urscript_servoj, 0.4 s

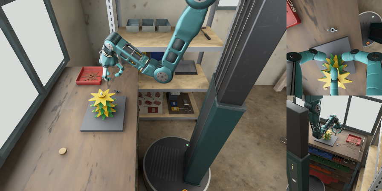R joints 3 10 113 -19 -87 -154, 468 -57 976, 0 1 -100, -83 56 0, 41, tips 0 -29 137, 25 14 136, -24 14 136. Torso joints 792. Base. Camera 118 628 1518, 17 -72 -67, -97 -23 0
servoj([0.0558, 0.1674, 1.9727, -0.3352, -1.5229, -2.6887])
rq_move(185)
set_thumb([0.000, -0.029, 0.137])
set_index([0.025, 0.014, 0.136])
set_middle([-0.024, 0.014, 0.136])
set_torso([0.792])
set_base([0.000, 0.000, 0.0000])

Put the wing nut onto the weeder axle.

servoj([0.1846, 0.1330, 1.7344, -0.3607, -1.2597, -2.5947])
rq_move(184)
set_index([0.024, 0.014, 0.136])
set_base([0.000, 0.000, -0.0004])
